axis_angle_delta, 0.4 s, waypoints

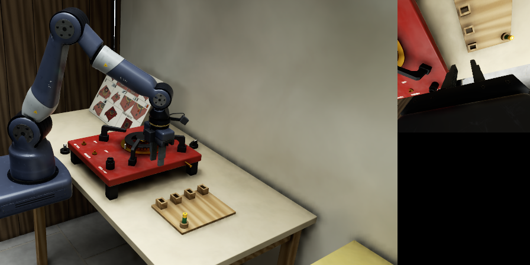R 373 -277 173, 0 1 -100, 0 -100 -1, 34. Base. Camera -394 -1350 870, 60 69 -41, 78 -62 9

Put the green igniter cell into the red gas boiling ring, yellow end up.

position: 0.2 -11.5 -2.3; rotation: -0.02 0.00 -1.00 37.2
base: 0.0 0.0 0.0
